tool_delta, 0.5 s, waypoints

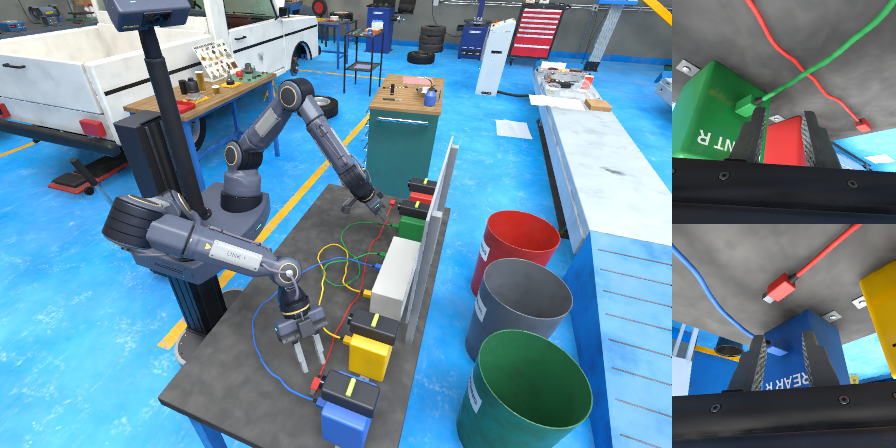R -50 735 444, 28 82 -50, 87 0 49, 33. L 172 735 1031, 52 82 22, -40 1 91, 33. Base. Camera 1665, 0 60 80, 100 0 0

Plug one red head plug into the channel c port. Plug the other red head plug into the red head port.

R532523509534500549500 L421621577462499446500 B500500500
